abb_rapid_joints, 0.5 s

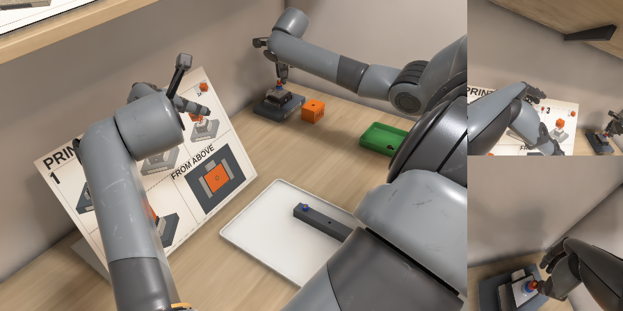R joints 31 14 2 67 -16 -76 56, 672 -402 98, 0 0 -100, 61 -80 0, 22, tips 14 27 123, 25 65 125, 6 66 125, -13 40 66. L joints 12 51 -9 114 -112 44 -126, 557 106 308, 16 -81 -56, -99 -16 -5, 96, tips 17 13 122, 29 -106 123, 6 -107 125, -18 -107 121. Torso joints 721. Base. Camera 55 504 684, 53 -57 -63, -77 -64 -7
T_ROB_R: MoveAbsJ [31.3,14.4,2.0,66.9,-16.5,-76.4,55.9], vmax, fine, tool0;
T_ROB_R: g_MoveTo 21.7;
T_ROB_R: Set_thumb [13.9,27.0,123.1];
T_ROB_R: Set_index [25.1,64.9,124.6];
T_ROB_R: Set_middle [5.6,65.5,124.6];
T_ROB_R: Set_ring [-13.1,40.0,66.5];
T_ROB_L: MoveAbsJ [12.5,51.4,-8.7,113.5,-111.8,44.3,-126.4], vmax, fine, tool0;
T_ROB_L: g_MoveTo 96.0;
T_ROB_L: Set_thumb [16.8,12.7,122.0];
T_ROB_L: Set_index [29.1,-106.0,123.5];
T_ROB_L: Set_middle [5.6,-106.9,124.6];
T_ROB_L: Set_ring [-18.0,-107.0,121.0];
Set_torso [720.7];
Set_base [0.0,0.0,0.0];

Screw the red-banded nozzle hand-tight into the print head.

T_ROB_R: MoveAbsJ [30.6,13.6,1.5,68.3,-17.1,-77.2,56.3], vmax, fine, tool0;
T_ROB_R: g_MoveTo 25.5;
T_ROB_R: Set_thumb [17.9,24.1,124.6];
T_ROB_R: Set_index [25.5,64.9,124.6];
T_ROB_R: Set_middle [5.6,65.2,124.6];
T_ROB_R: Set_ring [-13.2,40.1,66.2];
T_ROB_L: MoveAbsJ [12.5,51.4,-8.7,113.4,-111.7,44.3,-126.5], vmax, fine, tool0;
